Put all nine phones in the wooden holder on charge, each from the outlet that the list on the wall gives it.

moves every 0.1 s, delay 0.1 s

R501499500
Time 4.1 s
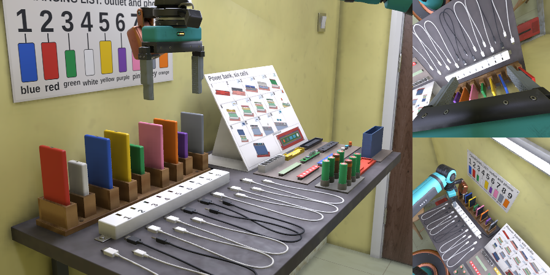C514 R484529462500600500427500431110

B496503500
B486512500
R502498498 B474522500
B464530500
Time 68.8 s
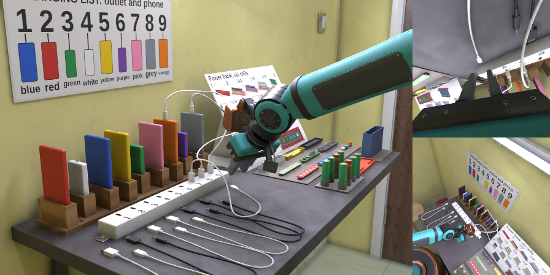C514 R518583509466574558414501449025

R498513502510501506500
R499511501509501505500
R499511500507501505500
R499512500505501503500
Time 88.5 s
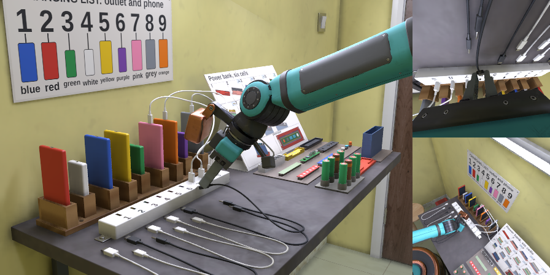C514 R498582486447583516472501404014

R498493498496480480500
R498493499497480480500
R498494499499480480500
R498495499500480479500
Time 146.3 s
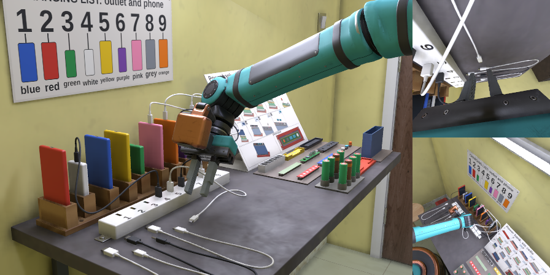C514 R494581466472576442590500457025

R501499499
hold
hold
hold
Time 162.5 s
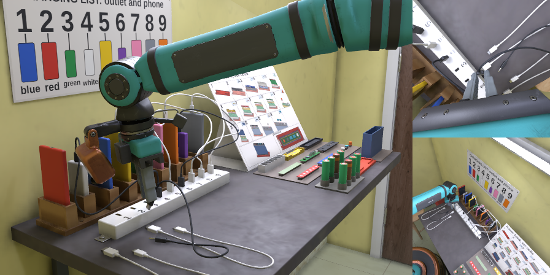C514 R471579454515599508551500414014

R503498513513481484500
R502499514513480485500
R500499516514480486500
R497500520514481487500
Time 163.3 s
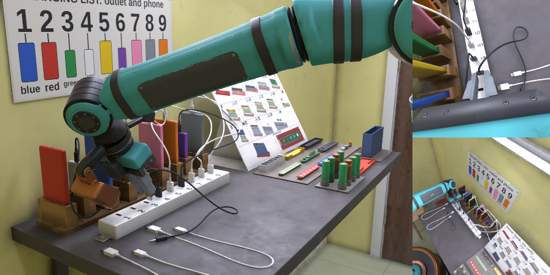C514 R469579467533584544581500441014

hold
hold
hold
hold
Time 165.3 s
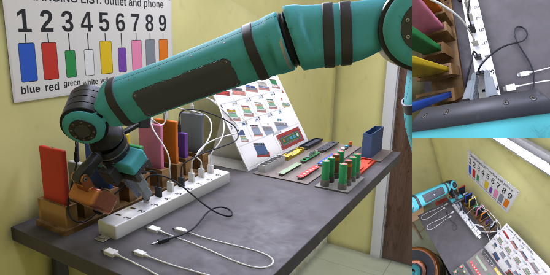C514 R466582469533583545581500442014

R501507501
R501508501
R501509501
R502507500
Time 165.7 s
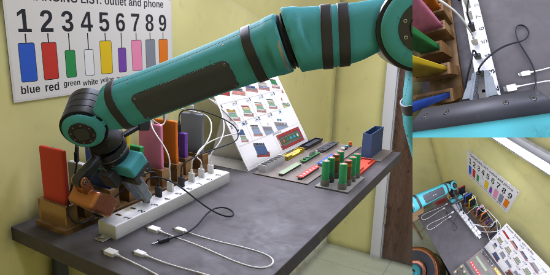C514 R466584469533583545581499441014

R502507500
hold
hold
hold
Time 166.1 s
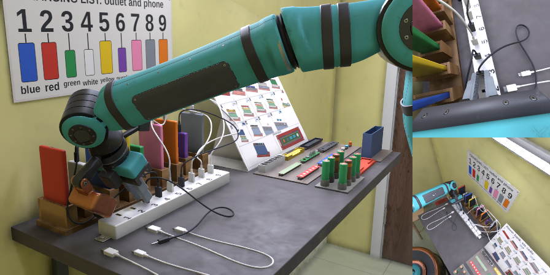C514 R466584469533582546581500442014

R502502501
R502498501498500501514
R502497501
hold
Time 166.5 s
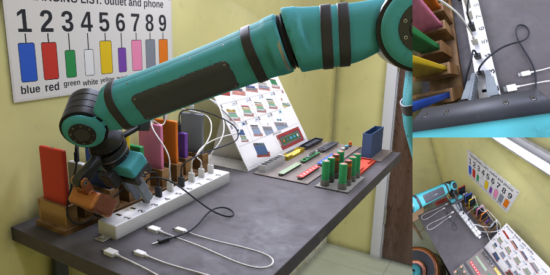C514 R466584469533583545581500442028

hold
R501495498
R498485491
R496473482498500502500
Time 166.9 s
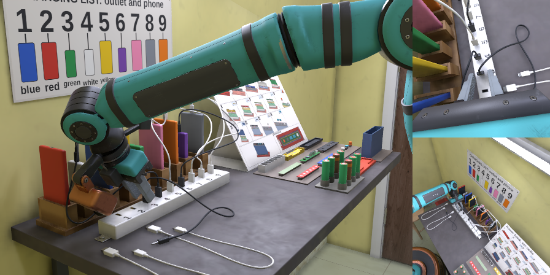C514 R466583469533583545581500442028

R499469475490500508500
R505472472480501514494
R511478474474503519500
R513484475472505521500
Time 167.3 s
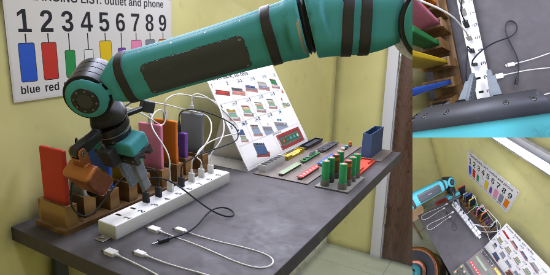C514 R466574460524592532581500441022

R514489477472507522500
R516492477473509523500
R517495479474510524500
R518498479474510524500
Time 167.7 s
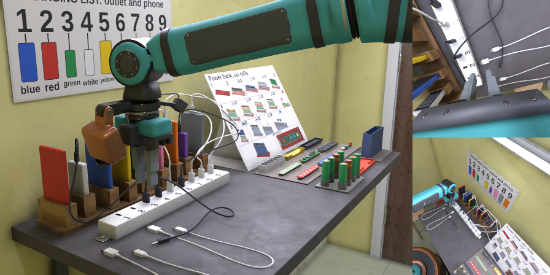C514 R471570451498600498576500434022

R518501481475510524500
R517504482476510525500
R517509483478512525500
R517515484480513524500
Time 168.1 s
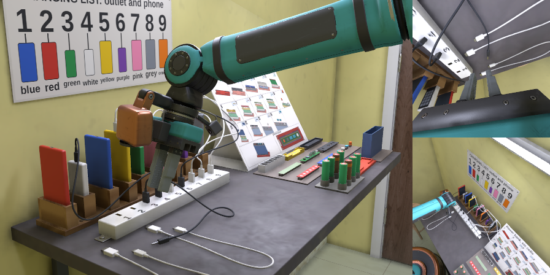C514 R477571444468590471567500426022

R513525488487512517500
R508530492494510509500
R503524496
hold
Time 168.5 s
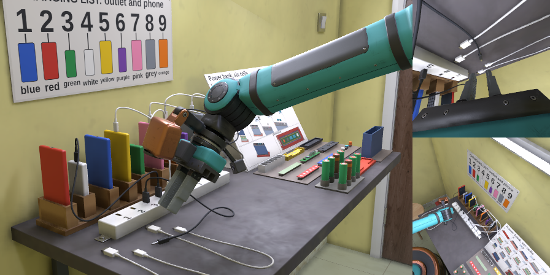C514 R481580440447577464556500417022

R502502499
hold
hold
hold
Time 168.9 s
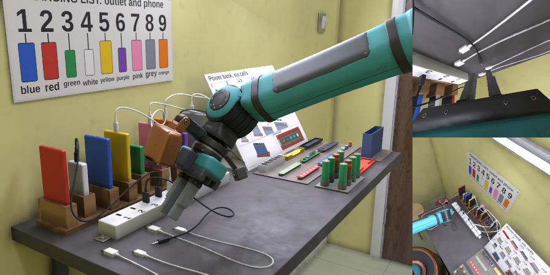C514 R481582440447577465555500417022

hold
hold
hold
R498505497496500506500
R496511495492500512500
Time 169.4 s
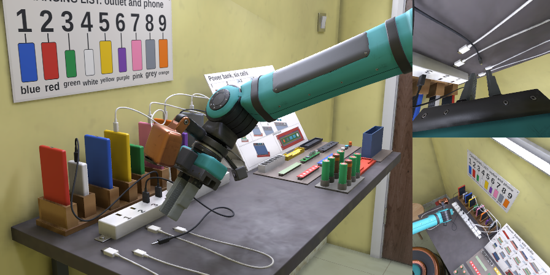C514 R481582440446577465555500417022

R496517494489500516500
R497517496489501517500
R499518497492501513500
R500517498495501508500
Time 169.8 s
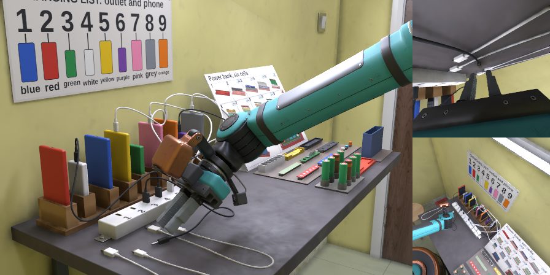C514 R479587438435563457555500417022

R500512499498500504500
R500506499
hold
hold
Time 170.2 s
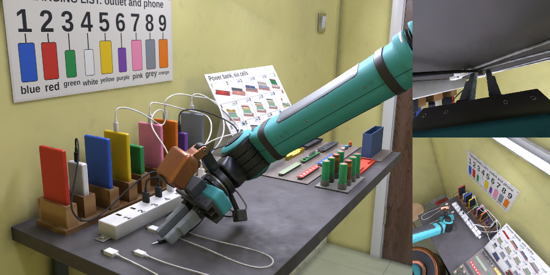C514 R479592438430555454555500416022

hold
R501498500500500500477
hold
hold
hold
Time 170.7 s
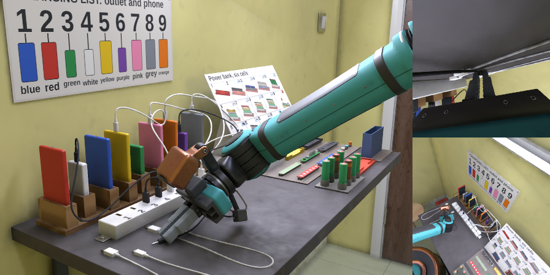C514 R479592438430555454555500416008

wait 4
R500499499
hold
hold
hold
R501486500500499500500
R501472502500497500500
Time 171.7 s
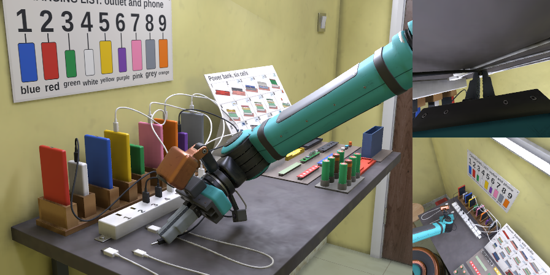C514 R479592438430555454555500416007

R501458507502491497500
R502452513504484494500
R501456518508479490500
R501463520512477487500
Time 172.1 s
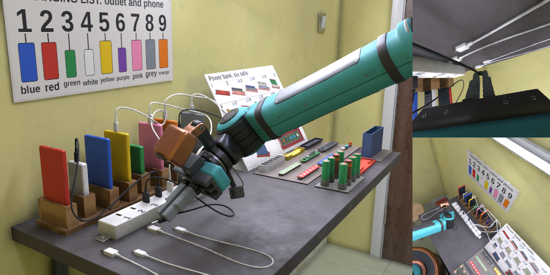C514 R479580440437559449562500422007

R501471521516478485500
R501475522519479485500
R501478523520480486500
R501480524521480487500
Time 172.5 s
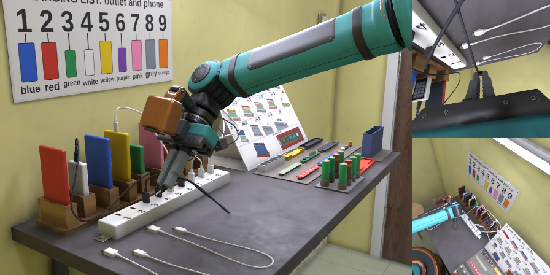C514 R479568448462577448581500442007

R501482526522480488500
R500483528523479489500
R499484529524479491500
R498486529525480493500
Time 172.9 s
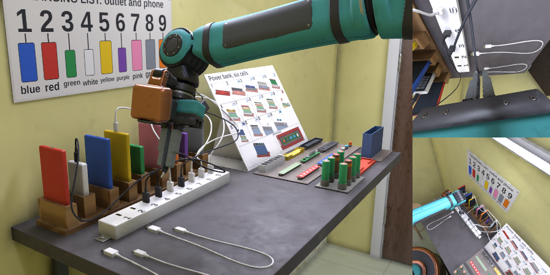C514 R479562456483591462592500461007

R498487530525480494500
R497488531526480496500
R496490531526480497500
R494492532526481499500
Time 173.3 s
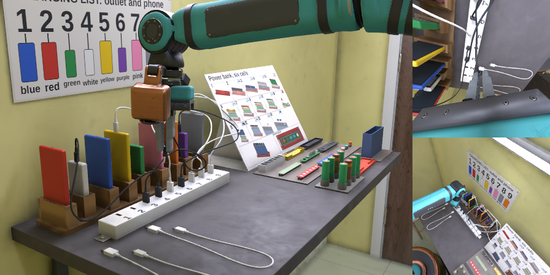C514 R478557468499600492599500488007

R492493533527482501500
R490494535529485502500
R485495538530489503500
R480496539530493504500
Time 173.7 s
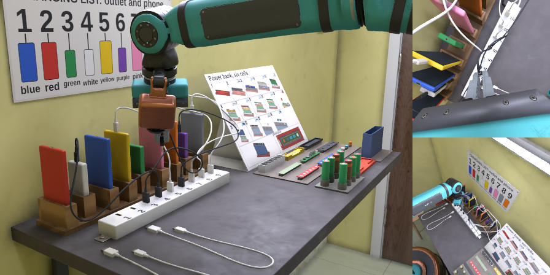C514 R475555480498597525599500510007

R475498537524497504500
R474500531516498503500
R480500520508499502500
hold
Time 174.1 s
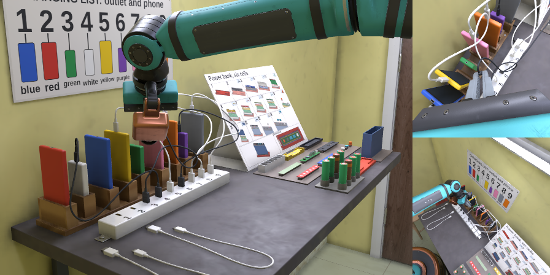C514 R468554492492586551599500516007

hold
R502499500501500500500
hold
hold
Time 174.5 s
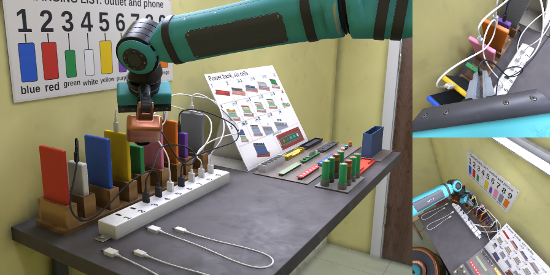C514 R464554495491583555599500516007

hold
R494499505
R487499510
R483501513
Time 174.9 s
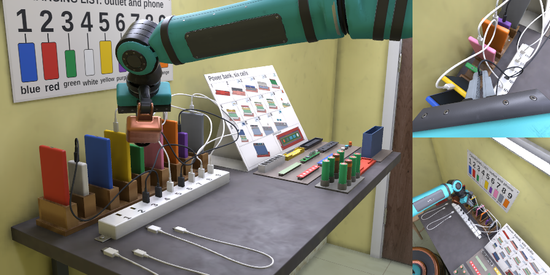C514 R464554496491583555599500516007

R484501512
R490501508
R494501505
R499502502
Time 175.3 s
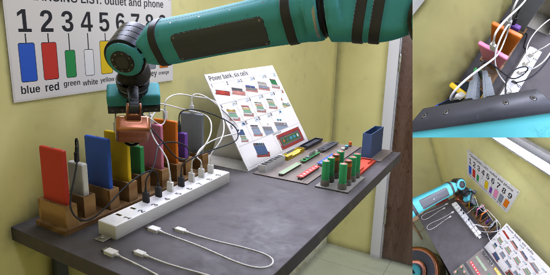C514 R458555500492583555599499516007

R501503501
R501503500
R501503500
R501503500
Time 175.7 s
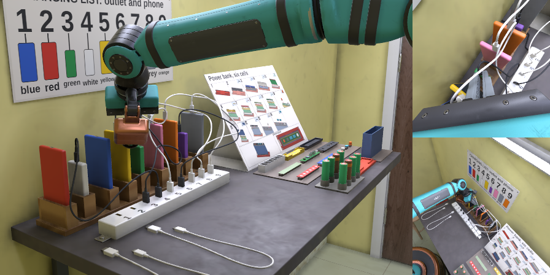C514 R457557501491583555599500516007

R502503500
R502503500
R501505500
R501506500
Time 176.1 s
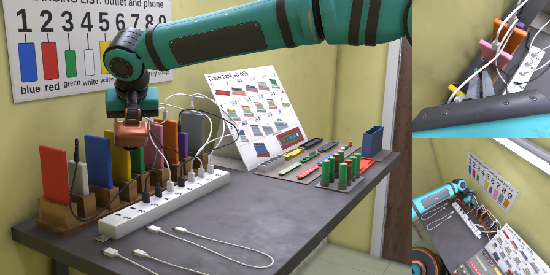C514 R457558500491583555599500516007

R501507501
R501507501
R501509501
R501511501
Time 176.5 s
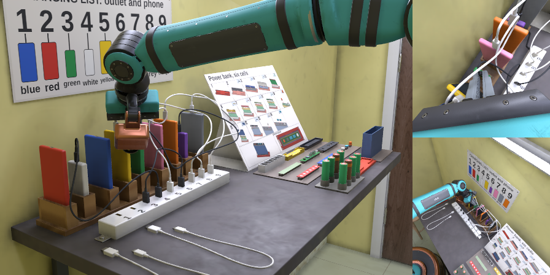C514 R457559500491583555599500516007

R501512501
R501512501
hold
hold
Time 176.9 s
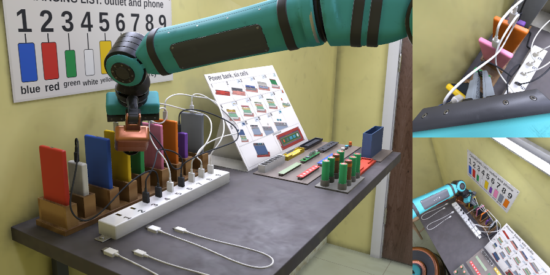C514 R457560500490582556599500516007

R501506501
R501501501
R501500501
hold
hold
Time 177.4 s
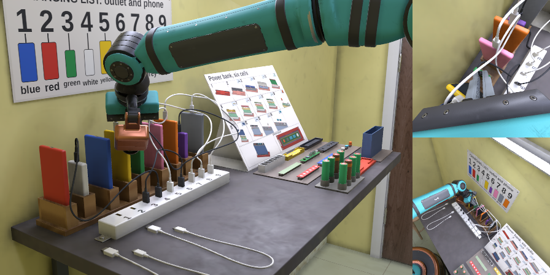C514 R457560500491583555599500516007

R501499500
R501498501
hold
hold
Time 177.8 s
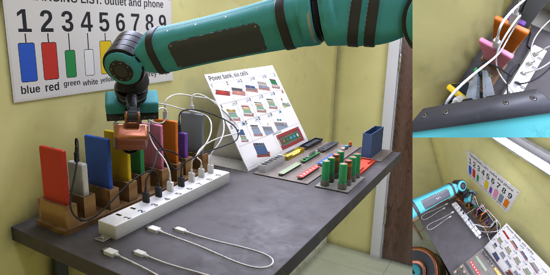C514 R457560500491583555599500516007

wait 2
R502498500500500500500
R502498500497500500500
R501498501494500499500
R501498501491500499500
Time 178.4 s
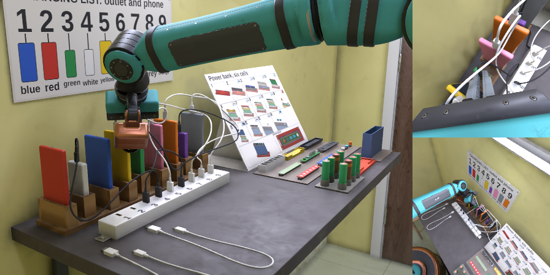C514 R457559501492584553599500516007

R501499501491500499500
R501501500494500499500
R501503499
R501505499
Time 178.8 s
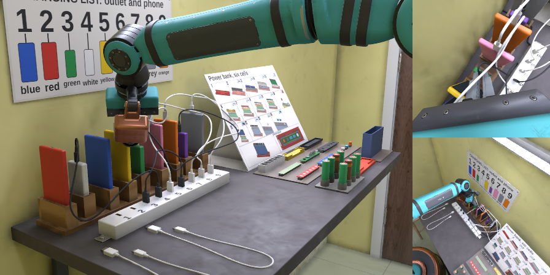C514 R457559501493589545599500516007

R501507499
R501509500
R501510500
R501511500
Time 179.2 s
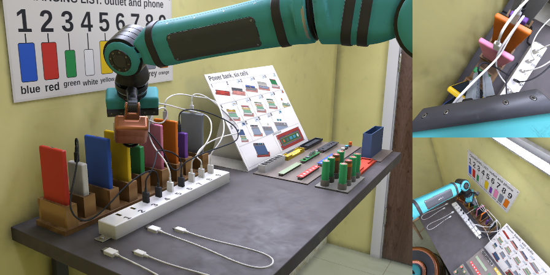C514 R457559501492588546599500516007

hold
hold
hold
hold
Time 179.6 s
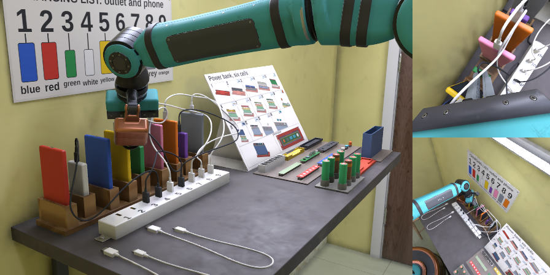C514 R457561501493589546599500516007

hold
R501502500
R501499500498500500514
R501498500
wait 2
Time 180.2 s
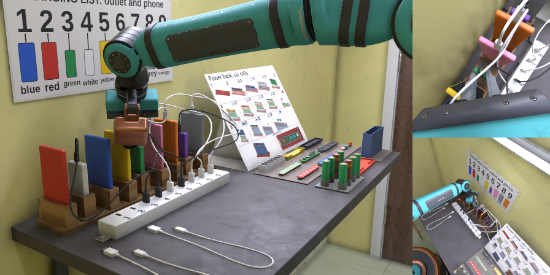C514 R457561501493589545599500516021

R502495498
R504484491
R508472481498500500500
R512466464491501498500
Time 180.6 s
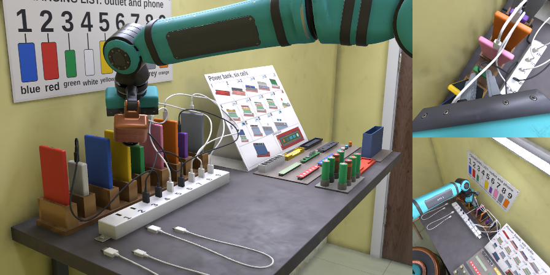C514 R457558499493589544599500516021

R514470451482503497508
R512481446476510497500
R509490449474517498500
R505497455476524500500
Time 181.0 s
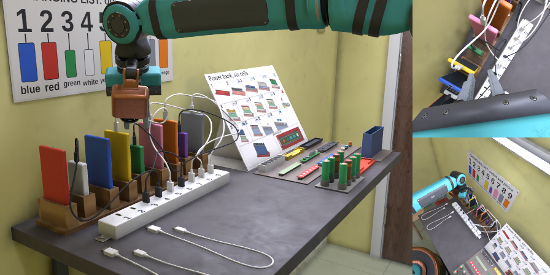C514 R462548483498597525600500509029

R503501460479528501500
R502503464482531503500
R501504466483532504500
R501505467484533506500
